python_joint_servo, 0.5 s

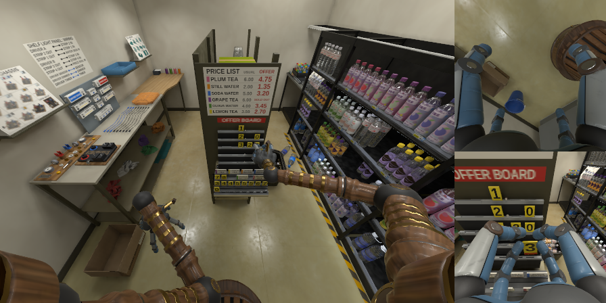R joints 52 69 -115 106 -19 -60 -125, 853 -221 310, 96 -1 -27, -20 -71 -68, 32, tips 0 -25 175, 20 0 173, 6 27 176, -28 -6 177. L joints 101 -25 -65 121 -24 -108 44, 445 354 99, 0 0 -100, 0 -100 0, 195, tips 0 110 179, 110 0 179, 0 -110 179, -110 0 179. Torso joints 543. Base. Head 0 43. Camera 119 -2 973, 73 0 -68, 0 -100 0
right.servo_j([0.916, 1.205, -2.004, 1.843, -0.335, -1.044, -2.180])
right.gripper.move(0.032)
right.move_thumb(0.000, -0.025, 0.175)
right.move_index(0.020, 0.000, 0.173)
right.move_middle(0.006, 0.027, 0.176)
right.move_ring(-0.028, -0.006, 0.177)
left.servo_j([1.757, -0.444, -1.129, 2.117, -0.421, -1.886, 0.764])
left.gripper.move(0.195)
left.move_thumb(0.000, 0.110, 0.179)
left.move_index(0.110, 0.000, 0.179)
left.move_middle(0.000, -0.110, 0.179)
left.move_ring(-0.110, 0.000, 0.179)
torso.move(0.543)
base.move(0.000, 0.000, 0.000)
head.move(-0.001, 0.749)

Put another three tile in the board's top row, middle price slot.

right.servo_j([0.747, 1.299, -1.864, 1.679, -0.172, -0.983, -2.219])
right.gripper.move(0.018)
right.move_index(0.020, 0.000, 0.174)
right.move_middle(0.000, 0.019, 0.173)
right.move_ring(-0.020, 0.000, 0.173)
left.servo_j([1.756, -0.444, -1.128, 2.118, -0.421, -1.886, 0.763])
head.move(-0.002, 0.750)
